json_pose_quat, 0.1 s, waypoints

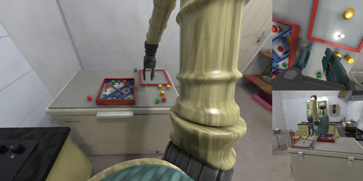R 541 -575 965, 1 1 -100, -69 -72 -1, 42. Base. Head -43 40. Camera 112 -59 1386, 57 -52 -64, -68 -74 0
{"arm": {"position": [0.541, -0.575, 0.965], "rotation": [0.006, -0.929, 0.371, -0.003], "gripper": 0.042}, "base": [0.000, 0.000, 0.000], "head": [-0.743, 0.696]}

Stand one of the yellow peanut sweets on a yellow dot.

{"arm": {"position": [0.471, -0.634, 0.951], "rotation": [0.002, -0.928, 0.372, 0.000]}, "base": [0.000, 0.000, -0.001], "head": [-0.738, 0.697]}
